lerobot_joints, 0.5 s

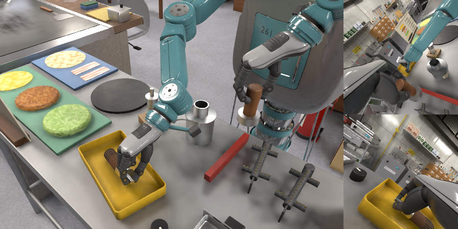R joints 80 -1 -100 51 -161 46 -86, 691 33 31, 34 13 -93, 94 -2 34, 2, tips 16 36 124, 16 60 125, 7 45 63. L joints 126 54 -109 132 74 -60 60, 440 149 232, 0 0 -100, -91 42 0, 23, tips 15 -27 124, 23 -65 125, 6 -64 126. Torso joints 290. Base. Camera 864 415 544, -48 -62 -62, -79 61 1
{"right_j1.pos": 79.6, "right_j2.pos": -1.5, "right_j3.pos": -100.2, "right_j4.pos": 50.7, "right_j5.pos": -161.5, "right_j6.pos": 45.7, "right_j7.pos": -86.1, "right_grip.pos": 2, "right_thumb_x.pos": 16.3, "right_thumb_y.pos": 36.0, "right_thumb_z.pos": 124.4, "right_index_x.pos": 16.2, "right_index_y.pos": 60.1, "right_index_z.pos": 125.4, "right_middle_x.pos": 6.5, "right_middle_y.pos": 45.0, "right_middle_z.pos": 62.7, "left_j1.pos": 126.4, "left_j2.pos": 53.6, "left_j3.pos": -108.9, "left_j4.pos": 131.8, "left_j5.pos": 73.5, "left_j6.pos": -60.3, "left_j7.pos": 60.0, "left_grip.pos": 24, "left_thumb_x.pos": 14.7, "left_thumb_y.pos": -26.6, "left_thumb_z.pos": 124.2, "left_index_x.pos": 23.4, "left_index_y.pos": -65.3, "left_index_z.pos": 125.3, "left_middle_x.pos": 6.3, "left_middle_y.pos": -63.8, "left_middle_z.pos": 125.6, "t1.pos": 290.0, "forward.pos": 0.0, "left.pos": 0.0, "turn_left.pos": 0.0}

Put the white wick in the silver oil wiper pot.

{"right_j1.pos": 79.6, "right_j2.pos": -1.4, "right_j3.pos": -100.2, "right_j4.pos": 50.8, "right_j5.pos": -161.6, "right_j6.pos": 45.7, "right_j7.pos": -86.0, "right_grip.pos": 15, "right_thumb_x.pos": 15.2, "right_thumb_y.pos": 26.8, "right_thumb_z.pos": 124.4, "right_index_x.pos": 15.3, "right_index_y.pos": 67.1, "right_index_z.pos": 125.3, "right_middle_x.pos": 6.5, "right_middle_y.pos": 44.0, "right_middle_z.pos": 69.8, "left_j1.pos": 126.4, "left_j2.pos": 53.6, "left_j3.pos": -108.8, "left_j4.pos": 131.8, "left_j5.pos": 73.6, "left_j6.pos": -60.3, "left_j7.pos": 60.0, "left_grip.pos": 8, "left_thumb_x.pos": 15.7, "left_thumb_y.pos": -45.5, "left_thumb_z.pos": 118.4, "left_index_x.pos": 22.1, "left_index_y.pos": -56.0, "left_index_z.pos": 122.8, "left_middle_x.pos": 6.2, "left_middle_y.pos": -55.2, "left_middle_z.pos": 122.2, "t1.pos": 290.0, "forward.pos": 0.0, "left.pos": 0.0, "turn_left.pos": 0.0}
